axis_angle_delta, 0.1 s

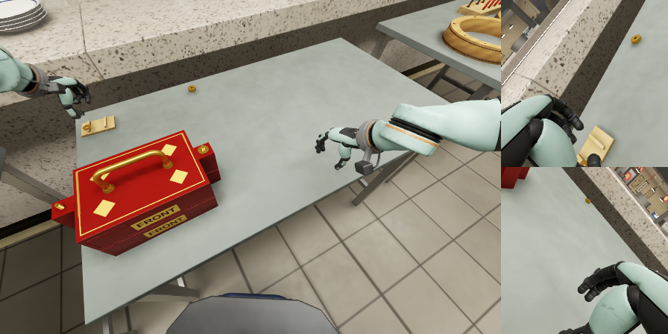R 511 -178 67, 0 0 -100, 85 53 0, 48, tips 13 9 105, 20 70 105, 5 69 105. L 607 460 120, 0 -1 -100, -99 -14 0, 21, tips 13 -16 91, 14 -63 92, 5 -37 62. Base. Camera 202 4 473, 56 3 -83, 4 -100 -1

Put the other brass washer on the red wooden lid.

right position: 0.0 0.0 0.0; gripper: 4.8; thumb: 0.0 0.0 0.0; index: -0.1 0.0 0.0; middle: 0.0 0.0 0.0
left position: 1.9 4.4 -3.6; rotation: 0.05 -0.05 1.00 9.0; thumb: 0.0 0.0 0.0; index: 0.0 0.0 0.0; middle: 0.0 0.0 0.0
base: 0.0 0.0 0.0
